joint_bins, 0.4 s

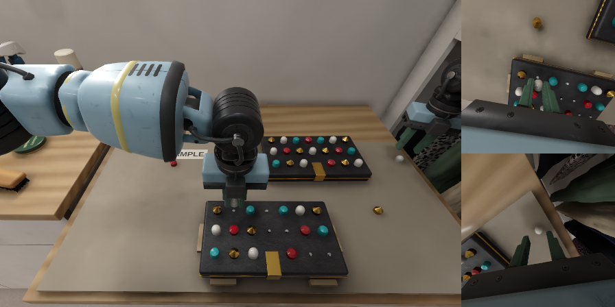R joints 105 48 -74 51 -100 92 -159, 608 -499 67, 1 1 -100, -34 -94 -1, 34. L joints 123 12 -100 103 -83 81 -92, 421 -8 90, 0 0 -100, -1 -100 0, 18. Torso joints 426. Base. Head 0 46. Camera 184 0 477, 70 0 -72, 0 -100 0

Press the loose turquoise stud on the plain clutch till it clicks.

128 127 127 127 127 128 128 79 126 128 126 128 126 126 129 0 128 128 128 128 128 128
